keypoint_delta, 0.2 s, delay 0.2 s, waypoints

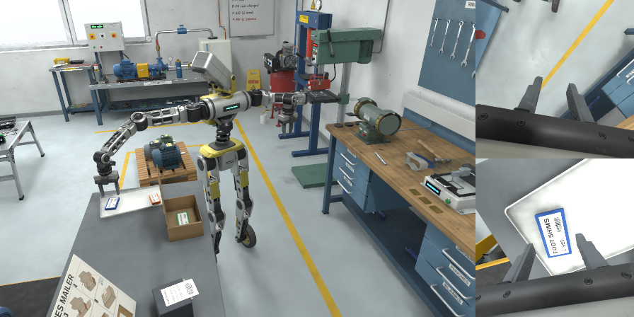R -692 934 1465, 0 100 0, 99 0 11, 66. L 272 780 1835, 0 100 0, 82 0 57, 40. Base. Camera 1007, -1 46 89, 100 3 0

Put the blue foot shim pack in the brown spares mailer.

R500551491500500500500501500 L499500501501500498501501497
